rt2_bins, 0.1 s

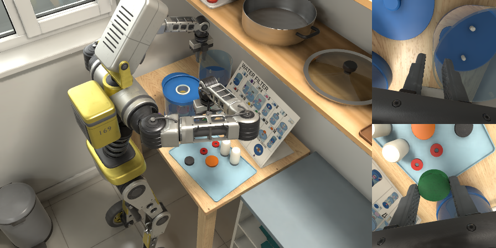R 365 -92 956, 0 0 -100, -94 34 0, 43. L 605 290 930, 0 0 -100, 99 -11 0, 25. Base. Camera -286 -911 2134, 36 55 -75, 83 -56 0

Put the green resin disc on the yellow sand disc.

0 130 145 136 128 128 128 177 128 128 128 128 128 128 198 128 128 128
